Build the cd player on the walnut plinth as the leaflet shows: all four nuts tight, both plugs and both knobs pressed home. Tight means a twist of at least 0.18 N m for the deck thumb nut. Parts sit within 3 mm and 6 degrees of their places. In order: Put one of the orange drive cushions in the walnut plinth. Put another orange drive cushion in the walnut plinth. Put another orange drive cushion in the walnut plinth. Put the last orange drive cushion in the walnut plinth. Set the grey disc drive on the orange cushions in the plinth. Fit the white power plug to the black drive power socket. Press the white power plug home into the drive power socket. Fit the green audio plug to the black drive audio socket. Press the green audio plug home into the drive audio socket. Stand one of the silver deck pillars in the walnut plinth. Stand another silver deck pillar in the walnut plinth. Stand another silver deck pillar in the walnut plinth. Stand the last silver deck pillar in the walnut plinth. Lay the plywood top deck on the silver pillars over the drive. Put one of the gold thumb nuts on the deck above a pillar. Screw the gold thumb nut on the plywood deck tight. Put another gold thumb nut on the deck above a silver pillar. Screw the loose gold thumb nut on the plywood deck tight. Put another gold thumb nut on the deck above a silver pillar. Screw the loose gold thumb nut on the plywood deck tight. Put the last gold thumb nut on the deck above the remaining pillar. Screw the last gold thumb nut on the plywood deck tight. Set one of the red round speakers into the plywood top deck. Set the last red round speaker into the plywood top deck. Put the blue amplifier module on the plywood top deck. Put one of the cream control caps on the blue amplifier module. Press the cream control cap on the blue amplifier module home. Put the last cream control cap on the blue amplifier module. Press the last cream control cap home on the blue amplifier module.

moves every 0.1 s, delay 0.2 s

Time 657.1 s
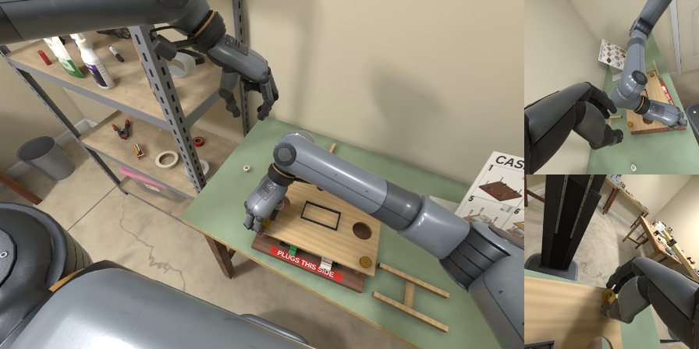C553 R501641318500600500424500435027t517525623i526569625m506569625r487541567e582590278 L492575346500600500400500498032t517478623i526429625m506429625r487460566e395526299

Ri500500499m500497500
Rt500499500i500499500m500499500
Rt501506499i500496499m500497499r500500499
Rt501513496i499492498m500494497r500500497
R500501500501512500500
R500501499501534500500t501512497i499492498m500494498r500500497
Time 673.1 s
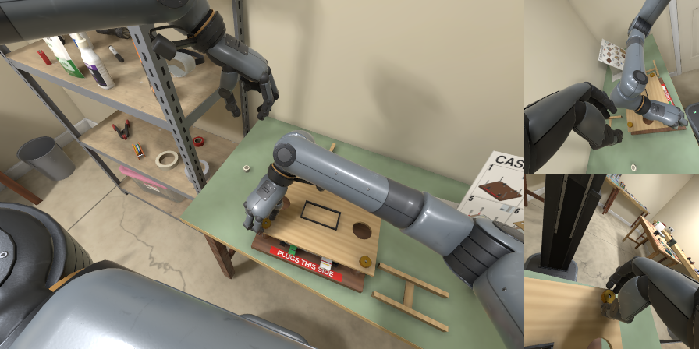C553 R500641318500600500424500435029t517524623i526569624m506570625r487540567e583588279 L492575346500600500400500498032t517478623i526429625m506429625r487460566e395526299

hold
Rt500505500i500496500m500495500
hold
Rm500495500
Rt500499500i500496500m500495500
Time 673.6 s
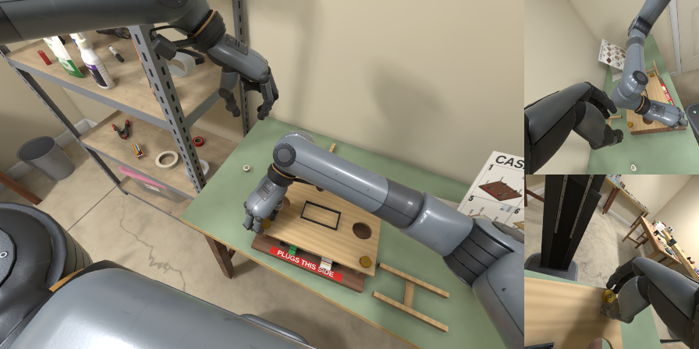C553 R500641318500600500424500435028t517524623i526569624m506569625r487540567e583588279 L492575346500600500400500498032t517478623i526429625m506429625r487460566e395526299

Ri500496500
hold
Rt501506499i500499500m500499499
Rt501514497i500497499m500496498r500500497
Rt502520494i499493497m500493496
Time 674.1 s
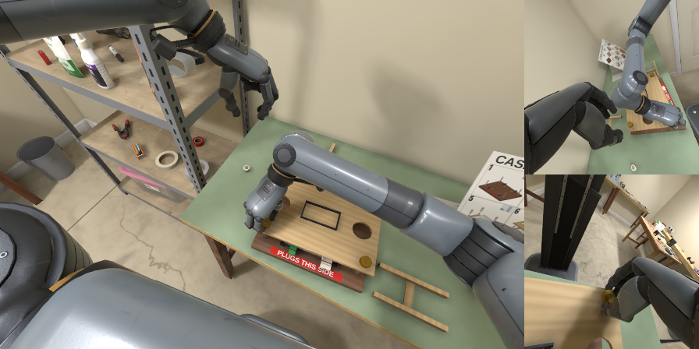C553 R500641318500600500424500435021t516525624i525564625m506562625r487540567e583588279 L492575346500600500400500498032t517478623i526429625m506429625r487460566e395526299

Rt502520494i499492497m500492496r500500497
R500500499500512500500t502516496m500492497r500500497
R500501500501534500500t502512497i499493498m500494498r500500497
R500501500501549499500t502513496r500500497
R501501499501554499500t502516496i499492498m500495498r500500497
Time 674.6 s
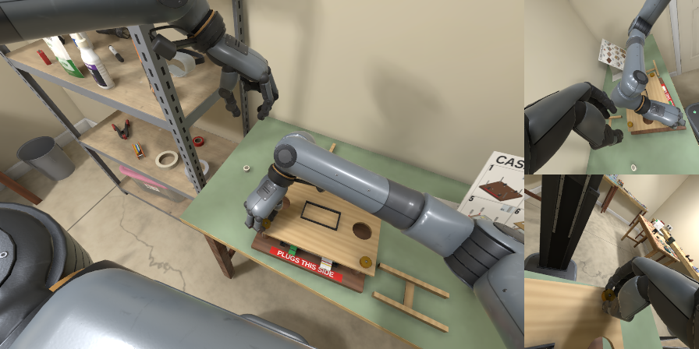C553 R500641318500600500420500440016t516529623i525564624m506560623r487540563e584589277 L492575346500600500400500498032t517478623i526429625m506429625r487460566e395526298

R501501499501555500500t503518495i499491498m500494498e518523460
R500501499501555500500t503518495i499490497r500501497
R500501499501555500500
R500501499501555500500e479539462
R499501499501555500500r500501499
